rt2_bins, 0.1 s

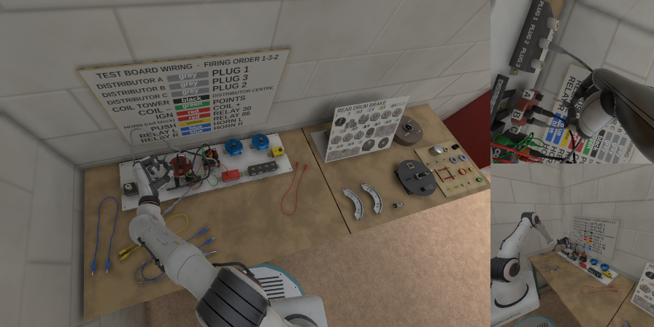R 713 433 172, 80 -52 -30, 56 83 5, 0, tips 24 52 154, 26 79 156, 9 64 89, -15 61 79, -31 59 72. Base. Camera 300 244 989, 42 -14 -89, -9 -99 11

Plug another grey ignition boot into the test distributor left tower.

0 133 126 122 124 125 131 255 128 128 128 128 128 128 128 128 128 128 128 128 128 128 128 128 128 128
